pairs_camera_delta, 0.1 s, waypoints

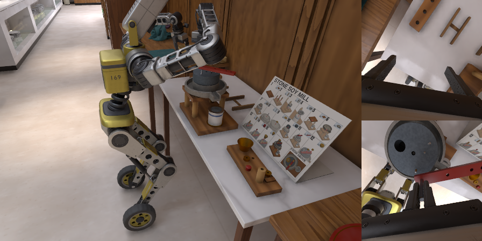R 108 -296 1124, 0 84 54, 85 28 -44, 9. L 11 -449 1526, 19 73 66, 62 43 -66, 110. Base. Camera 697, 1 -84 -54

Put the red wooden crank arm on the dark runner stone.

R: position x=-39 y=+2 z=-3 rotation rx=+0.3 ry=-25.8 rz=-15.9 grip=-9 | L: position x=+0 y=+0 z=+0 rotation rx=-0.3 ry=+0.1 rz=-0.2 | base forward=+0 left=+0 turn_left=+0.0
